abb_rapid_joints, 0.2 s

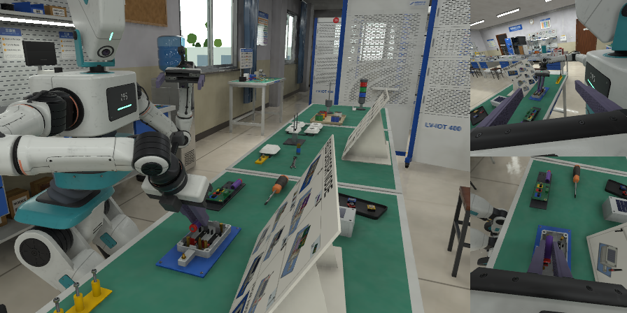R joints 81 81 -83 98 -57 69 -66, 451 -321 60, 16 61 -78, 97 -25 0, 17. L joints 32 32 24 137 -60 89 -3, 289 128 322, 14 -98 -16, -99 -15 4, 128. Torso joints 254. Base. Camera 615 -1023 427, -11 95 -29, 99 12 1
T_ROB_R: MoveAbsJ [80.6,81.3,-82.7,97.9,-56.5,69.3,-66.0], vmax, fine, tool0;
T_ROB_R: g_MoveTo 16.9;
T_ROB_L: MoveAbsJ [31.6,32.5,24.5,137.2,-60.1,89.1,-3.5], vmax, fine, tool0;
T_ROB_L: g_MoveTo 128.0;
Set_torso [253.9];
Set_base [0.0,0.0,0.0];

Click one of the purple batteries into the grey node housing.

T_ROB_R: MoveAbsJ [83.1,81.3,-86.8,97.8,-56.0,67.9,-67.0], vmax, fine, tool0;
T_ROB_R: g_MoveTo 0.0;
T_ROB_L: MoveAbsJ [31.1,32.2,24.6,137.3,-60.2,89.2,-3.8], vmax, fine, tool0;
Set_torso [255.9];
